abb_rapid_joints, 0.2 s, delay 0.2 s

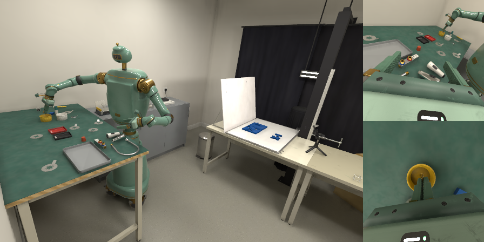R joints 8 81 -13 98 -139 82 -4, 422 -571 84, 26 -20 -94, -13 -98 17, 3. L joints -8 37 20 114 -95 91 -91, 377 271 163, 34 -91 -23, -93 -36 5, 110. Torso joints 385. Base. Camera 1279 1146 663, -85 -40 -35, -45 89 8
T_ROB_R: MoveAbsJ [8.0,80.6,-13.1,97.7,-139.3,81.5,-3.6], vmax, fine, tool0;
T_ROB_R: g_MoveTo 3.4;
T_ROB_L: MoveAbsJ [-7.5,36.8,20.3,113.5,-94.9,90.6,-91.3], vmax, fine, tool0;
T_ROB_L: g_MoveTo 110.0;
Set_torso [384.7];
Set_base [0.0,0.0,0.0];

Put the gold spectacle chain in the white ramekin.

T_ROB_R: MoveAbsJ [3.1,103.2,-24.7,112.4,-142.0,55.9,33.9], vmax, fine, tool0;
T_ROB_R: g_MoveTo 0.0;
T_ROB_L: MoveAbsJ [-7.6,36.9,20.6,114.1,-94.9,90.6,-90.7], vmax, fine, tool0;
Set_torso [382.6];
